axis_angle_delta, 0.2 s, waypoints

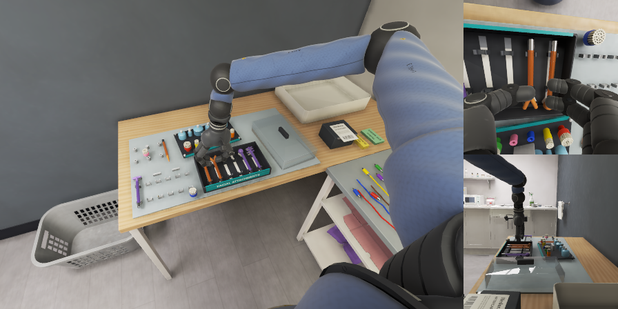R 715 -192 74, 1 17 -99, 7 98 17, 16, tips 0 -20 158, 15 19 160, -15 18 160. Camera 130 -38 755, 63 -26 -73, -38 -93 0

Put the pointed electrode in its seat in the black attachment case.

position: 8.0 6.4 0.0; rotation: 0.42 0.67 0.60 0.8; gripper: 1.6; thumb: 0.0 0.0 0.0; index: 0.0 0.0 0.0; middle: 0.0 0.0 0.0
